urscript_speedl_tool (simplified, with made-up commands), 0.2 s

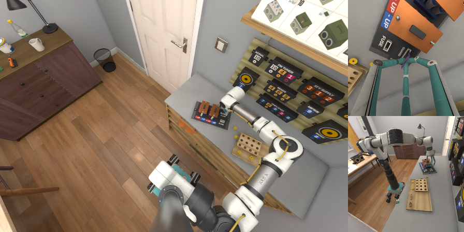R 403 975 466, 15 98 10, 30 -14 94, 0, tips 0 -6 199, 5 3 198, -5 2 199. Base. Camera 1046, 0 92 40, 100 0 0

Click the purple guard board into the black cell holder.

speedl(in_tool([0.000, -0.001, 0.013, 0.00, 0.00, 0.00]), a=5)
rq_move(217)
set_thumb([0.000, 0.000, 0.000])
set_index([0.000, 0.000, 0.000])
set_middle([0.000, 0.000, 0.000])
set_base([0.000, 0.000, 0.00])
